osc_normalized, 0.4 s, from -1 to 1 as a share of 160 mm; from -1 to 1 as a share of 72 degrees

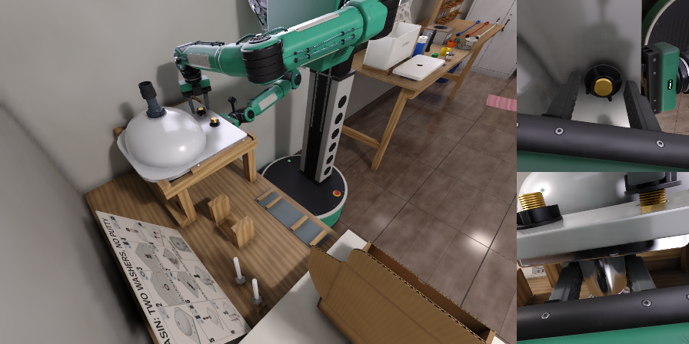R 513 -126 176, 99 8 12, 9 -100 -1, 44. L 506 -177 253, 0 0 -100, -96 27 0, 50. Base. Camera 879 667 751, -43 -56 -70, -76 65 -5

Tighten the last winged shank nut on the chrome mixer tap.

[0.000, 0.000, 0.000, 0.000, 0.000, 0.000, 0.55, -0.001, 0.002, 0.002, 0.001, 0.001, 0.686, 0.09, 0.000, 0.000, 0.000]
